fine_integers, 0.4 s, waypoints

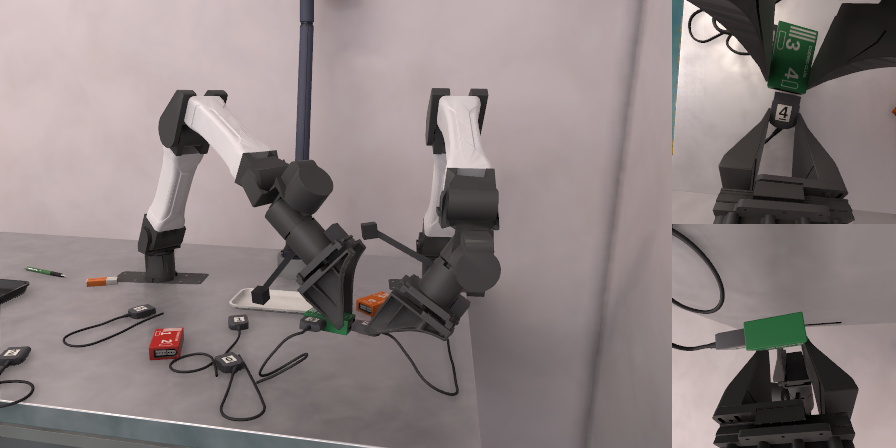R 413 115 70, 27 68 -68, -96 22 -16, 44. L 422 166 67, 0 -55 -84, -97 22 -15, 34. Camera 1211 153 411, -97 -6 -24, -6 100 1
41345,11468,6964,-15395,18020,4835,4447,42204,16555,6678,16546,-21611,6455,3384

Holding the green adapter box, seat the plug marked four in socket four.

41345,11467,6964,-15399,18019,4835,3441,42229,16154,6678,16550,-21612,6438,2415
